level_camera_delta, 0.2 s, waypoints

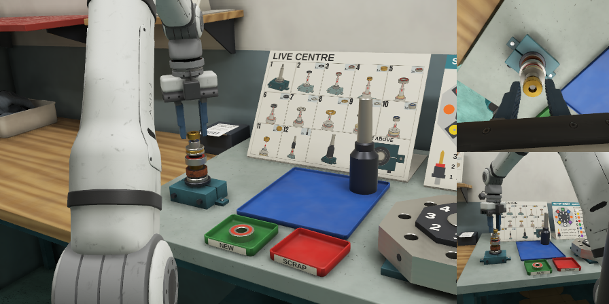R -92 290 993, 0 100 0, 98 -1 22, 34. Base. Camera 446, -2 32 95, 100 6 0

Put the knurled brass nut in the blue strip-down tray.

R499501500500558501500 B500500500
